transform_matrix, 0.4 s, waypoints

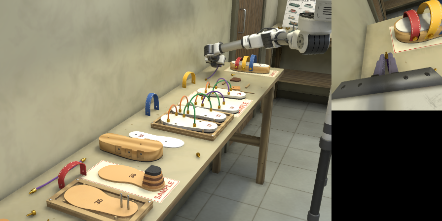R 810 -518 44, 3 -83 -55, -100 -2 -2, 11. Base. Camera 74 1677 659, 42 -83 -37, -89 -45 0
matrix: -0.009 -1.000 0.029 0.810 -0.551 -0.019 -0.835 -0.518 0.835 -0.024 -0.550 0.044; gripper: 0.011
base: 0.000 0.000 0.000

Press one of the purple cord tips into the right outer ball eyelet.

matrix: 0.161 -0.974 0.156 0.782 -0.738 -0.224 -0.637 -0.453 0.656 -0.012 -0.755 0.171; gripper: 0.000
